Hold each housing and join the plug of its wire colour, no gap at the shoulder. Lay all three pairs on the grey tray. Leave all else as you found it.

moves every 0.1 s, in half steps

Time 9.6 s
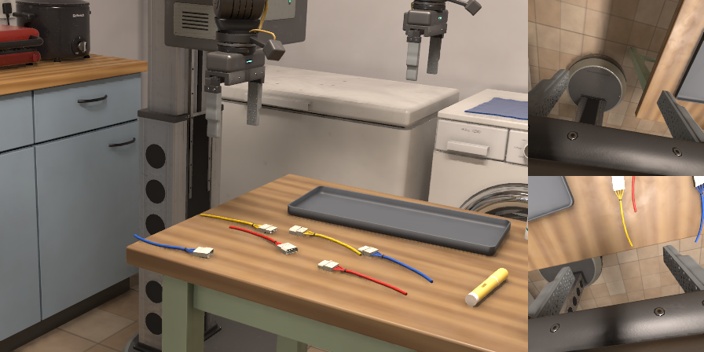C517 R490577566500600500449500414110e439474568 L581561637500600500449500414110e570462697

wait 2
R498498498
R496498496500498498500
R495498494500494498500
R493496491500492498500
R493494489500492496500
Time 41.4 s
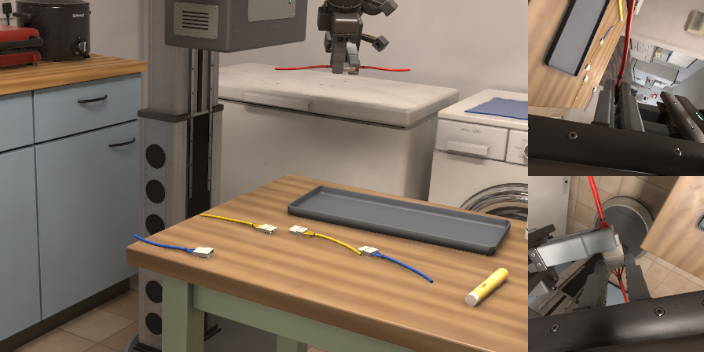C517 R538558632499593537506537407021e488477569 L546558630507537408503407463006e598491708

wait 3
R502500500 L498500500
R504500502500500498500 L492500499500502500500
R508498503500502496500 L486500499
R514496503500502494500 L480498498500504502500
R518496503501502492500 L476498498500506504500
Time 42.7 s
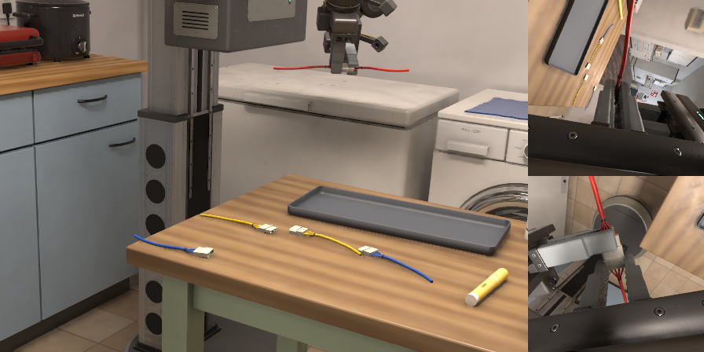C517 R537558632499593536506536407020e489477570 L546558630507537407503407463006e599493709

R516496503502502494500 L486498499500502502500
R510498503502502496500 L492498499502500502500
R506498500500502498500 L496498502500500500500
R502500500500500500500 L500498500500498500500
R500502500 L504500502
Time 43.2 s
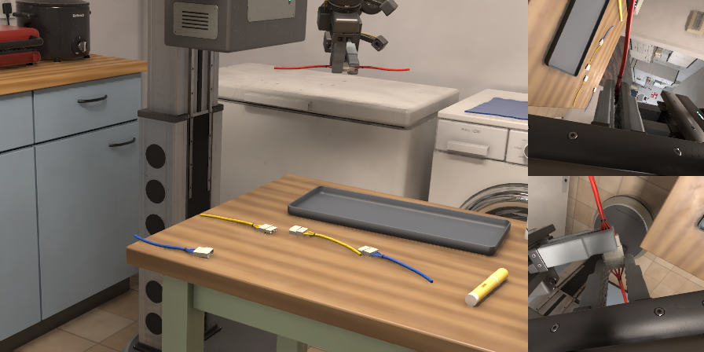C517 R538558632499593537507537407020e489477570 L546558630508538408503407463006e598490708

L506500502500498500500
hold
hold
L502500500
R498500500 L500500500500500500530
hold
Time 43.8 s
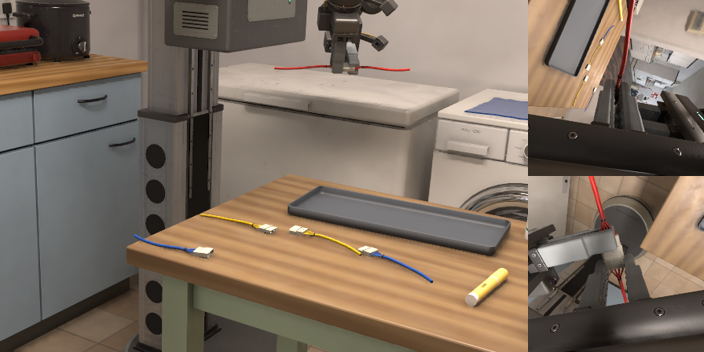C517 R537558631499593537507537407020e489477569 L546558630507538408503407463009e598490708

L502500502
hold
hold
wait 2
R500502494
R499506486
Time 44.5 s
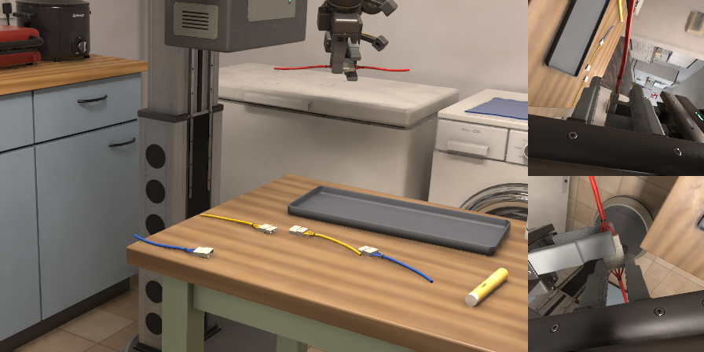C517 R537558631499593537507537407020e488477569 L546558630508537408503407463036e598490708

R498512470
R500518452498502500500
R505524434494508502500
R510530421490512505500
R520534405485520507500e498504498
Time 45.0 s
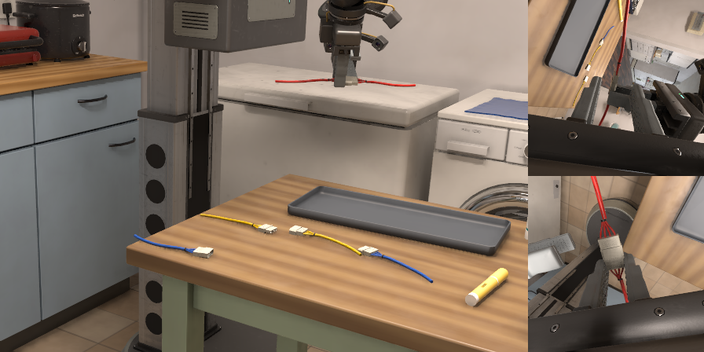C517 R538564617499594534501534406020e485481567 L546558630508538408503407463036e598490708

R527538392481526507500e508502503
R531540384477528506500 L498500500
R532542380475530506500
R530544378476530504500
R530546378476530504500
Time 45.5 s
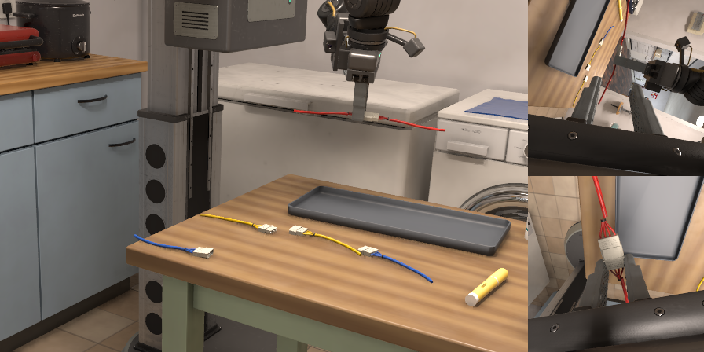C517 R545573590500598519478518404020e488484567 L546558630508537408503407463036e598490708

R531550384478528502500e532538501
R529558392480528500500
R523566418484522501500
R514568447488514499500
R508562475492506499500e510552495
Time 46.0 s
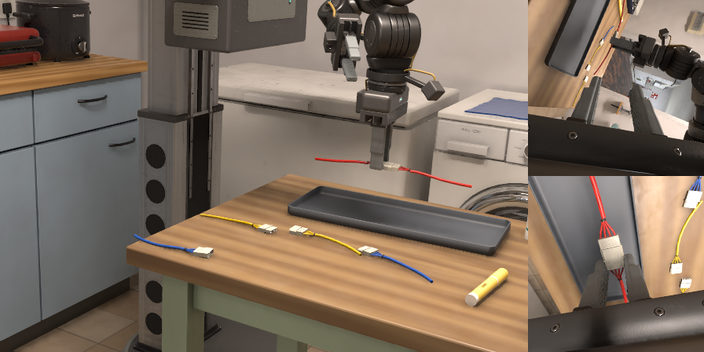C517 R552591562500600502456502410020e497495567 L546558630508538408503407463036e598490708

R505550492
R502532500
R502516502
hold
hold
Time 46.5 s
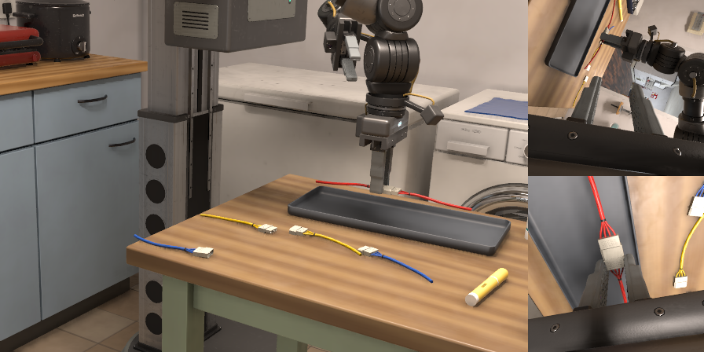C517 R552599561500600500455500411020e498502567 L546558630508538408503407463036e598490708

hold
hold
R500540502500502500500
R500576502500504500500
R498570502
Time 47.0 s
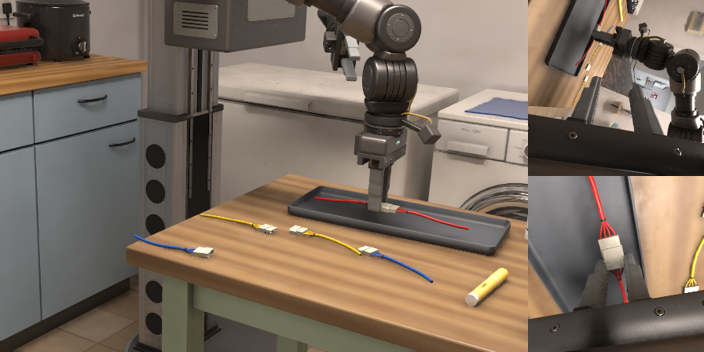C517 R552608561500600500453500412020e499507567 L546558630508537408503407463036e598490708

R500538500
R500518500
R500512502 L498498502
R500508502
R500506500
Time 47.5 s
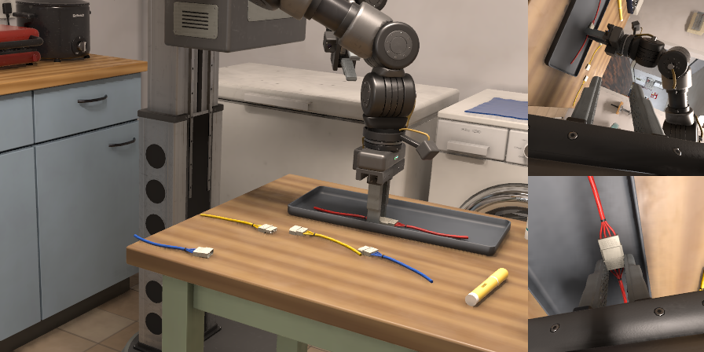C517 R552613561500600500453500412020e500511567 L546558630508537408503407463036e598490708

hold
R500502500500500500510
R500500500500500500506
hold
hold
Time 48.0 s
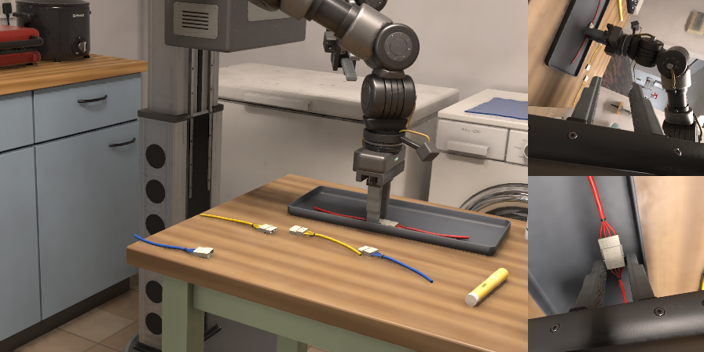C517 R552613561500600500453500412026e500512567 L546558630508537408503407463036e598490708

hold
hold
R500492502
R500482502
R498464500
R492448497e483462493
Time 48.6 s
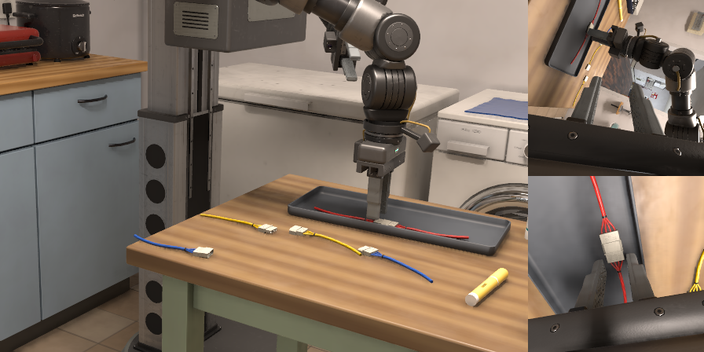C517 R552608561500600500453500411026e499509567 L546558630508538408503407463036e598490708

R475448492500502500500e467460487
R449456486500502500503
R416474475500502500500
R390488465
R381504464500502500500
